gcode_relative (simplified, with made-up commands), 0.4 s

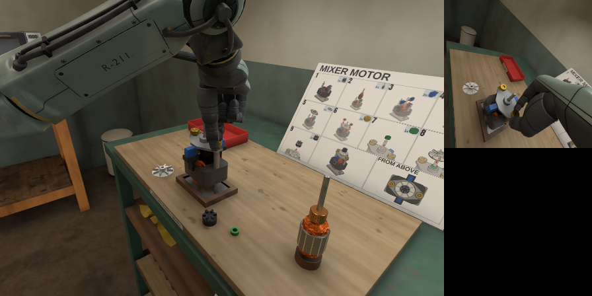R 649 83 157, 0 0 -100, 52 86 0, 5, tips 20 39 148, 22 72 150, 8 53 77, -13 50 69. Camera 524 -346 350, 27 86 -43, 96 -29 2

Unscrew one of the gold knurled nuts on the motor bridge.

G91 G1 X-0.2 Y0.8 Z1.0 A-0.2 B-0.3 C23.0 S0.0
M100 (ring) -0.5 0.8 -1.1
